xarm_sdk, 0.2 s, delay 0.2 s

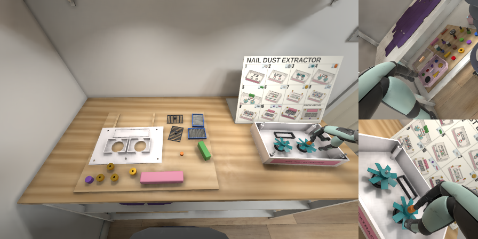R 438 -520 872, 0 0 -100, 98 22 0, 12, tips 13 22 105, 13 57 106, 5 36 62. L 70 331 469, 0 0 -100, -100 0 0, 81, tips 13 10 103, 18 -89 104, 3 -89 105. Base. Head 0 38. Camera 172 -1 1312, 66 0 -75, 0 -100 0
right.set_servo_cartesian([438.0, -520.4, 871.9, 179.9, 0.1, 102.8])
right.set_gripper_position(129)
right.move_thumb(12.7, 21.7, 104.6)
right.move_index(12.6, 57.2, 105.8)
right.move_middle(5.5, 36.0, 62.3)
left.set_servo_cartesian([69.7, 331.0, 469.1, 179.8, 0.2, -90.0])
left.set_gripper_position(850)
left.move_thumb(12.7, 10.3, 103.3)
left.move_index(17.8, -89.0, 104.3)
left.move_middle(3.4, -89.5, 105.3)
base.move(0.0, 0.0, 0.0)
head.move(0.0, 37.9)

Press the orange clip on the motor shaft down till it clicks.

right.set_servo_cartesian([437.6, -520.2, 861.5, 180.0, 0.0, 102.8])
right.move_thumb(12.8, 21.8, 104.6)
right.move_index(12.4, 57.0, 105.7)
right.move_middle(5.4, 36.1, 62.5)
left.set_servo_cartesian([69.7, 331.2, 469.1, 179.8, 0.2, -90.0])
base.move(-0.1, 0.2, 0.0)
